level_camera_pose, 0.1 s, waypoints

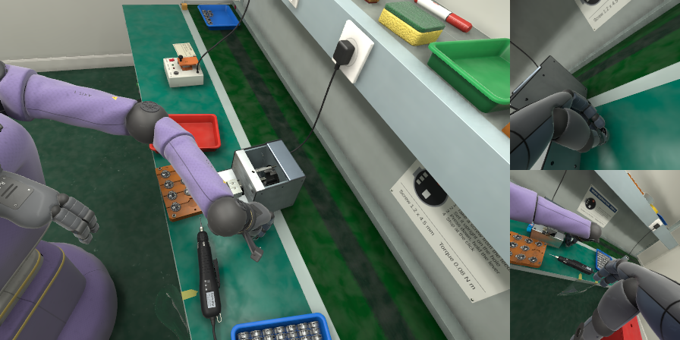R -245 456 225, 0 100 0, 98 0 -21, 83, tips 17 -11 104, 26 92 107, 7 92 107. L 99 652 331, 1 100 0, -67 0 -74, 4, tips 16 -31 107, 26 -51 107, 7 -51 107. Camera 676, 11 77 62, 99 -15 0
R439614306500600500598500479083t500500500i500500500m500500500 L525663333501600500433500426004t500500500i500500500m500500500

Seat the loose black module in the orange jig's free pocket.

L525660333500600501433500426000t501487496i500508497m500505498
